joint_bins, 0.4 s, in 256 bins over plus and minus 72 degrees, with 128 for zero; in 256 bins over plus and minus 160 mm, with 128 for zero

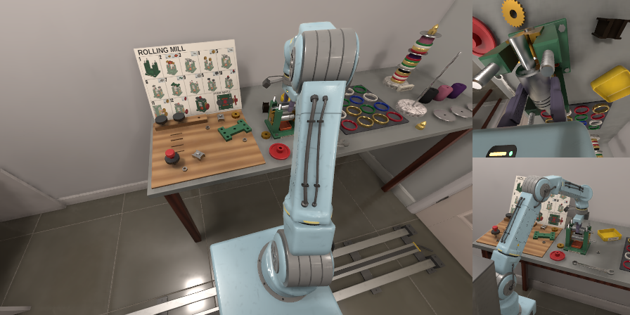R joints 13 32 -11 82 -16 78 43, 584 -191 122, 0 0 -100, 100 -1 0, 37. Torso joints 375. Base. Camera 14 166 556, 61 -16 -78, -25 -97 0

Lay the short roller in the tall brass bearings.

128 129 128 130 130 124 129 0 128 128 128 128
